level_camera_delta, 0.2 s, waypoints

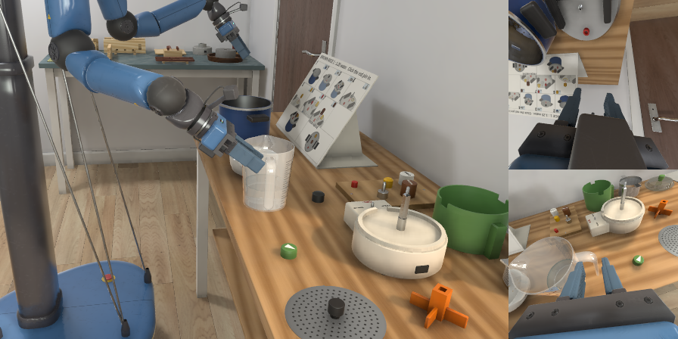R 21 348 911, 81 59 5, 7 0 -100, 32. L -21 247 1730, 61 79 -4, 7 0 100, 45. Base. Camera 488, 2 37 93, 100 -5 0

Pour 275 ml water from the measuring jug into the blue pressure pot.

R500500500500500500500 L500500500 B500500500
